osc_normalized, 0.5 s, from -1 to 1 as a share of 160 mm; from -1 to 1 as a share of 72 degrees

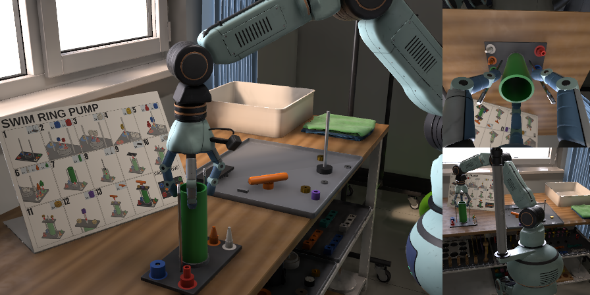R 462 298 159, -1 1 -100, 63 77 1, 60, tips 0 -39 147, 33 19 147, -32 19 147. Base. Camera 119 1156 565, 30 -90 -32, -95 -31 0

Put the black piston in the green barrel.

[0.000, 0.000, 0.075, 0.000, 0.000, 0.000, 0.09, 0.000, 0.000, 0.000, 0.000, 0.000, 0.000, 0.000, 0.000, 0.000, 0.000, 0.000, 0.000]
